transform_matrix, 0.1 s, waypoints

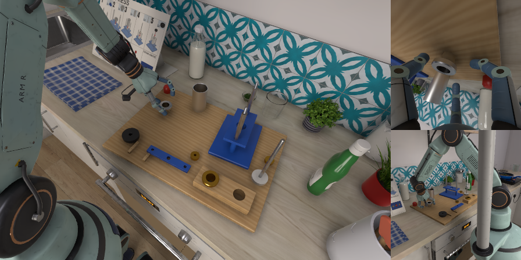R 492 133 52, 37 -42 -83, 75 66 1, 79, tips 0 -64 147, 34 20 147, -33 19 147. Base. Camera 72 -299 590, 54 36 -77, 60 -80 5
matrix: -0.543 0.754 0.370 0.492 0.628 0.657 -0.416 0.133 -0.557 0.006 -0.831 0.052; gripper: 0.079; thumb: 0.000 -0.064 0.147; index: 0.034 0.020 0.147; middle: -0.033 0.019 0.147
base: 0.000 0.000 0.000

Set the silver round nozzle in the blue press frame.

matrix: -0.543 0.754 0.370 0.492 0.628 0.657 -0.416 0.132 -0.557 0.006 -0.831 0.051; gripper: 0.081; thumb: 0.000 -0.052 0.147; index: 0.039 0.023 0.147; middle: -0.039 0.022 0.146
base: 0.000 0.000 -0.001
